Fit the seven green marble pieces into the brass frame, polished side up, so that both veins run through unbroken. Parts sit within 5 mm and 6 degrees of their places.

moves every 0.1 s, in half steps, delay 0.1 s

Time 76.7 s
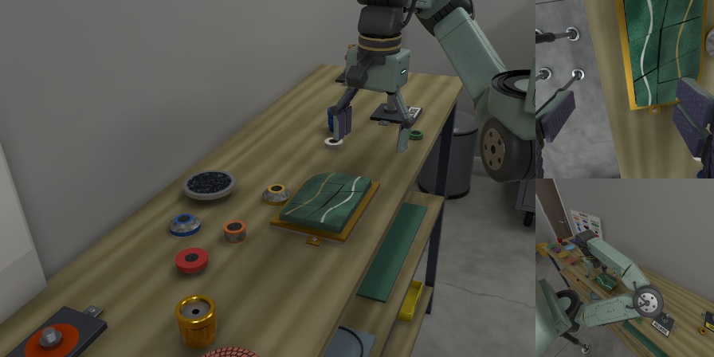C529 R544596450498600501418498557099e589562524

R507496500
R503498499
hold
hold
hold
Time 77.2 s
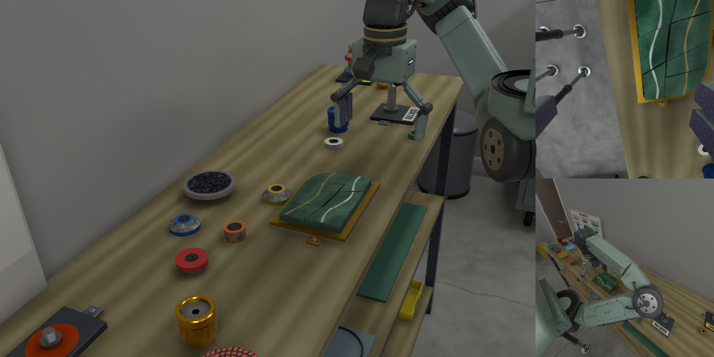C529 R546594450500600500418500557120e590561523

hold
hold
hold
hold
hold
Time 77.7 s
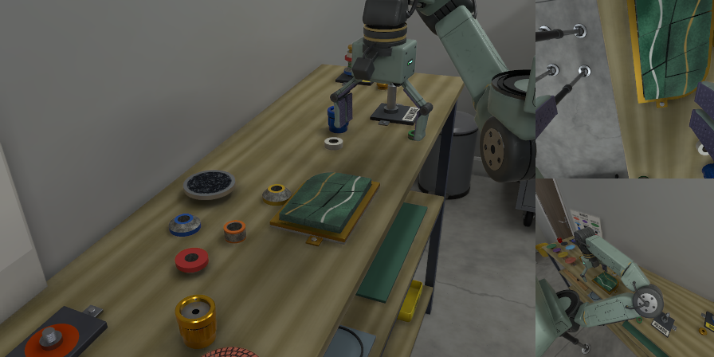C529 R546594450500600500418500557120e590561523

done
